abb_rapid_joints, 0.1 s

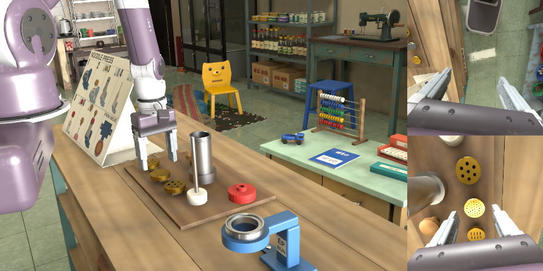R joints 32 52 14 99 0 15 -52, 391 -398 903, 0 0 -100, -34 94 0, 68. L joints -38 22 -11 114 0 55 38, 348 -39 1193, 0 0 -100, 0 100 0, 94. Torso joints 824. Base. Camera -552 -321 1287, 92 -19 -33, -22 -97 -6
T_ROB_R: MoveAbsJ [32.2,51.8,14.0,98.8,-0.4,15.2,-51.8], vmax, fine, tool0;
T_ROB_R: g_MoveTo 68.0;
T_ROB_L: MoveAbsJ [-38.3,22.2,-11.4,114.2,0.0,55.0,38.3], vmax, fine, tool0;
T_ROB_L: g_MoveTo 94.0;
Set_torso [823.8];
Set_base [0.0,0.0,0.0];

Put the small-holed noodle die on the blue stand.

T_ROB_R: MoveAbsJ [32.4,55.1,14.5,96.3,-0.5,13.8,-52.0], vmax, fine, tool0;
